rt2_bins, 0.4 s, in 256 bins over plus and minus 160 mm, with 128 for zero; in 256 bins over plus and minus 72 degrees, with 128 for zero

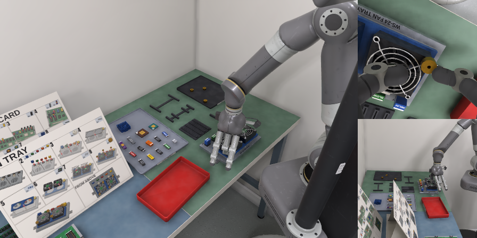R 366 177 71, 0 0 -100, -77 64 0, 28, tips 0 -23 158, 30 124 157, 0 28 162, -30 124 157. Base. Camera -385 576 885, 75 -19 -63, -27 -96 -3

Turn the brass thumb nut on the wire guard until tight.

0 126 145 128 128 128 128 223 128 128 128 128 128 128 128 126 126 128 128 128 128 128 128
